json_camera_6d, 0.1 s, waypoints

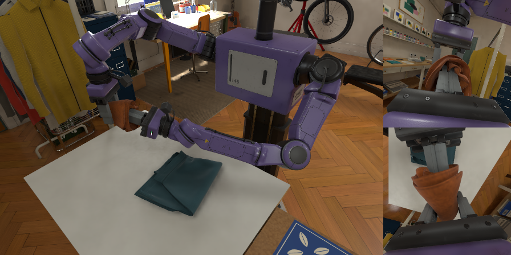R -251 -39 756, 5 79 61, -18 61 -77, 46. L -211 -45 745, -95 -30 2, 22 -63 75, 4. Base. Camera 1567, -5 -80 -60
{"right": {"position": [-0.251, -0.039, 0.756], "rotation": [0.982, 0.071, -0.175, -0.182, 0.607, -0.774], "gripper": 0.046}, "left": {"position": [-0.211, -0.045, 0.745], "rotation": [0.212, -0.715, -0.666, 0.216, -0.630, 0.745], "gripper": 0.004}, "base": [0.000, 0.000, 0.000]}

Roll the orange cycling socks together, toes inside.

{"right": {"position": [-0.251, -0.040, 0.757], "rotation": [0.983, 0.065, -0.171, -0.175, 0.598, -0.782], "gripper": 0.046}, "left": {"position": [-0.210, -0.038, 0.743], "rotation": [0.279, -0.634, -0.721, 0.231, -0.684, 0.691], "gripper": 0.001}, "base": [0.000, 0.000, -0.001]}
